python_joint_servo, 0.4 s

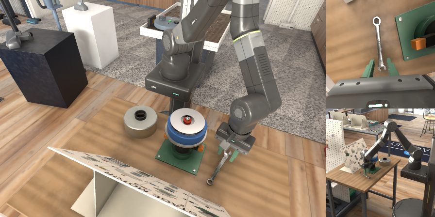R joints -50 50 84 0 46 63, 444 360 41, 0 0 -100, -22 -97 0, 36. Torso joints 453. Base. Camera 884 291 614, -67 -28 -69, -42 91 4
arm.servo_j([-0.877, 0.865, 1.468, -0.002, 0.809, 1.104])
arm.gripper.move(0.036)
torso.move(0.453)
base.move(0.000, 0.000, 0.000)

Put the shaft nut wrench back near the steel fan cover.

arm.servo_j([-0.878, 0.912, 1.474, -0.003, 0.750, 1.109])
